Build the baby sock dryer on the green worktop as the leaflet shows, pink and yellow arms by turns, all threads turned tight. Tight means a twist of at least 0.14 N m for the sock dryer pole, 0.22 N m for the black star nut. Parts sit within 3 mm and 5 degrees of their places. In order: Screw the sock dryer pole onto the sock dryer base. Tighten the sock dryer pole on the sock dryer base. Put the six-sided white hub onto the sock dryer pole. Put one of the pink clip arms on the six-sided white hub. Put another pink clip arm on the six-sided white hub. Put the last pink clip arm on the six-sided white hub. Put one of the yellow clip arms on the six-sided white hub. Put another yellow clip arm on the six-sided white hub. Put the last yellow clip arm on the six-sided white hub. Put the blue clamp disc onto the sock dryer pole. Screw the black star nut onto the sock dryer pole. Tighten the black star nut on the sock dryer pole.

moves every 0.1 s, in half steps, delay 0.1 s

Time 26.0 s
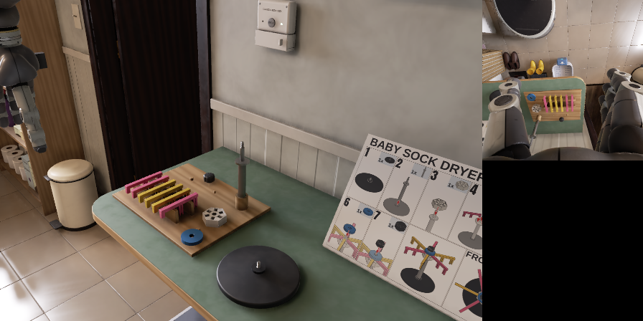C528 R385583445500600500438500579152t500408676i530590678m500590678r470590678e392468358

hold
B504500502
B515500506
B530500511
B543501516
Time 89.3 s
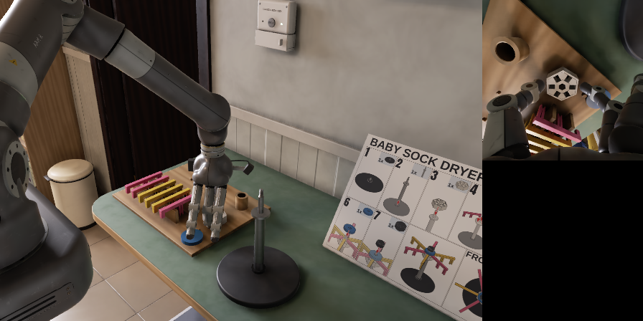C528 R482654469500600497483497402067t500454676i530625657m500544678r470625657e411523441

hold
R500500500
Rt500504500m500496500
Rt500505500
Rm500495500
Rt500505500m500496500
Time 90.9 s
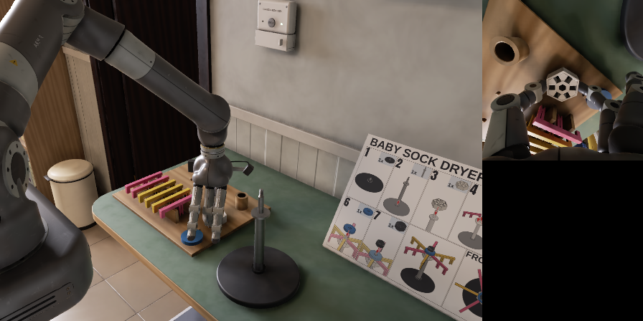C528 R482652469500600497484497401053t500461676i530613666m500537678r470613666e410521441

R504410491500482500500i500492505r500492505
R508386483500472500500i500492505e487424460
R512376476498466501500i500492505r500497502e493418452
R518378468498464501500t500510498i500492505r500496502
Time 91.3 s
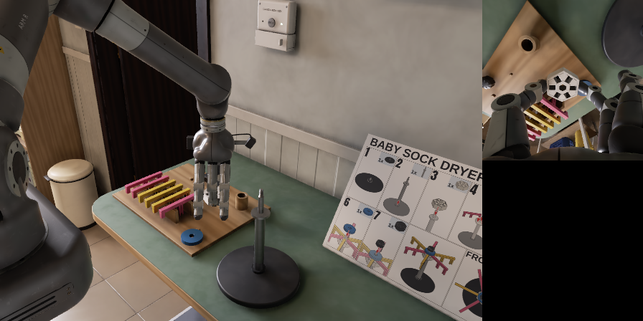C528 R483632466501600498500498400053t500461676i530605671m500537678r470606671e408510435

R524384458498462501500
R531388448498460501500
R536396436498460501500i500499500r500497502
R543406424498460501500r500496502
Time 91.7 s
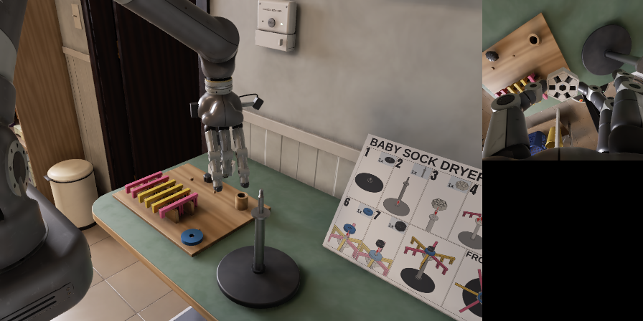C528 R489606456502600498529498404053t500461676i530598675m500537678r470602673e410491421

R552424411498460501500
R556440403498462501500i500498501r500499500
R557462401498464501500i500497501r500499500
R555480401498468501500r500498500
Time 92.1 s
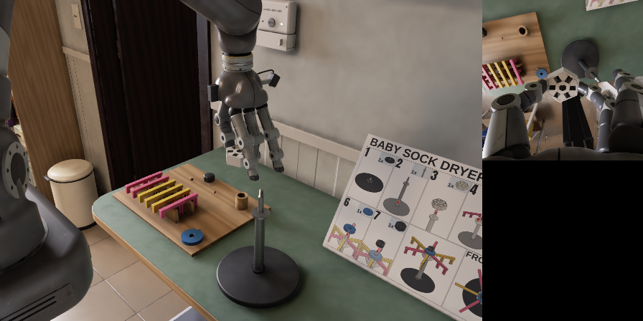C528 R500591436502600499556498417053t500461676i530597675m500537678r470599675e417476404

R547500416498476501500
R535516434498482501500i500499500r500497501
R521524465498488501500
R507524488
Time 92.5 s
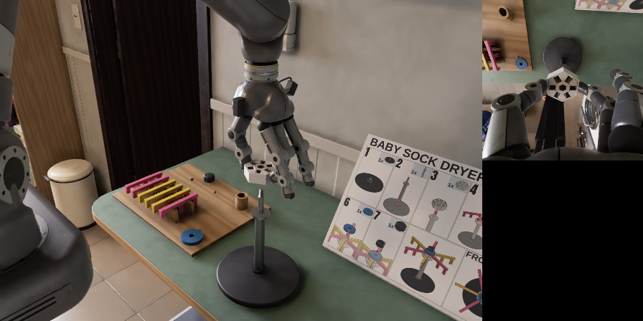C528 R509592419502600499570498429053t500461676i530594676m500537678r470596675e426472396

R501516498
hold
hold
hold
hold
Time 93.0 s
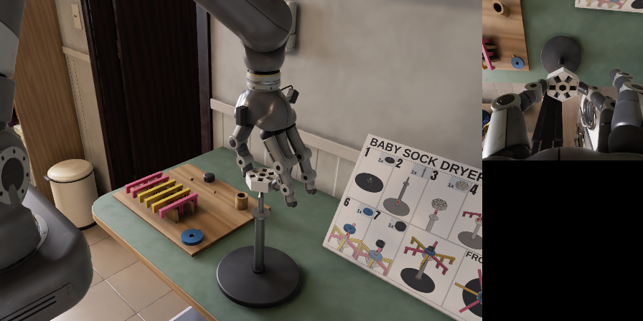C528 R510595419502600498571497429053t500461676i530594676m500537678r470595676e428473398

R498512501499500498500
R496526499
R498532499
R500532500
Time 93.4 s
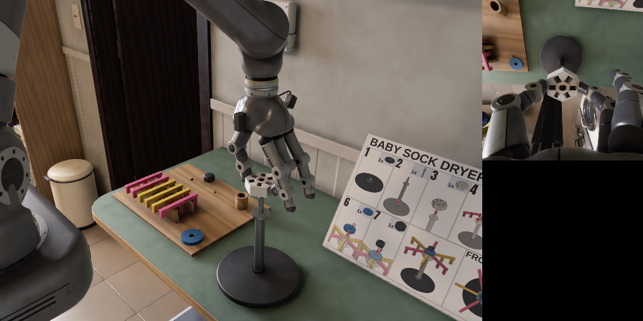C528 R509599419503600498571497430053t500461676i530594676m500537678r470595676e428474399

R500534500
R500532500
R500532500e508514521
R500532500e508514521
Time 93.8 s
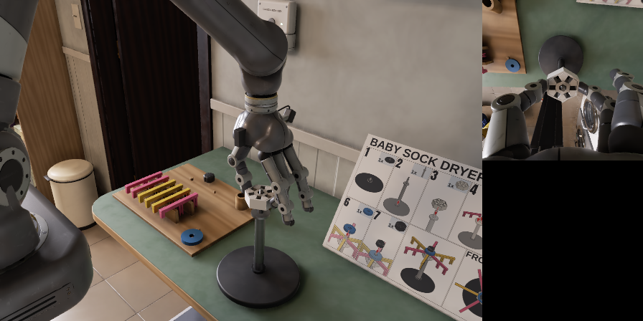C528 R509606419503600498571497429053t500461676i530594676m500537678r470595676e431476403

R500528500
R499520498
hold
hold
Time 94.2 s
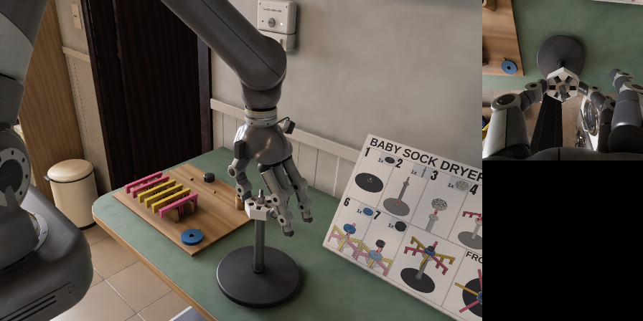C528 R509612418503600498571497429053t500461676i530594676m500537678r470595676e433479407

R500500500
hold
Rt500508499m500488498
Rt500503500m500496500
Rt500499500m500501500
Rt500498500m500502500
R500500500t500496500m500503500
Rt500496500m500504500
Rt500491500i500514493m500508500r500514493
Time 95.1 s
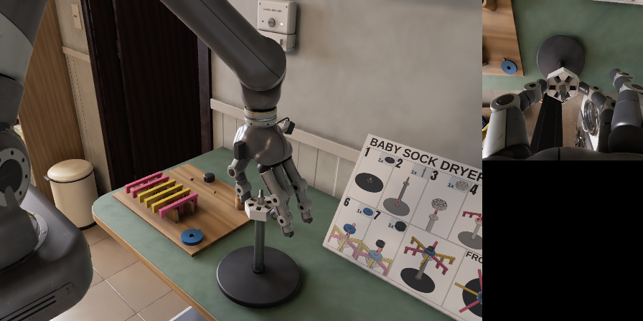C528 R509612419503600498571497429058t500459676i530594676m500539678r470595676e433479407

Ri500517491r500520489
Rt500494500i500521488r500522486
Ri500518488r500516489
Rt500499500i500514490r500511491
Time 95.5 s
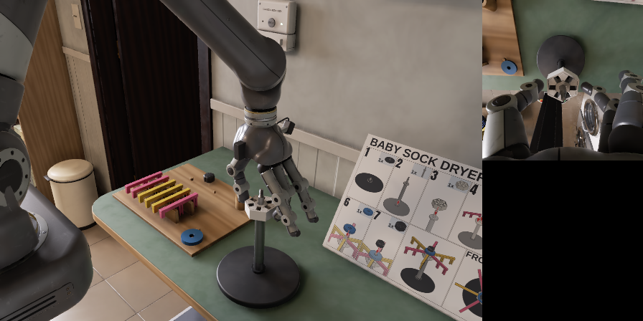C528 R509612419503600498571496429072t500451676i530610668m500547678r470612667e433479407

R500496500t500504500i500509492m500496500r500508494
R500472500t500512500i500504496m500488500
R497442503500498500500t500512500m500488500
R480422518500476500500t500512500m500488500
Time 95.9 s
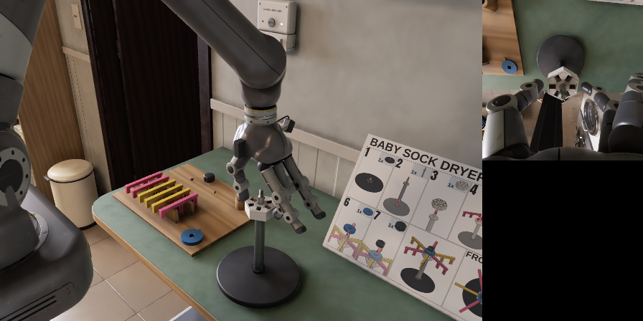C528 R509607419503600498571496430062t500456676i530621660m500541678r470622659e430476403

R463422537500448500500t500512500m500487500
R444460559500418500500t500512500m500487500
R432506575498398501500t500512500m500487500
R430532578498390499500t500512500m500494500
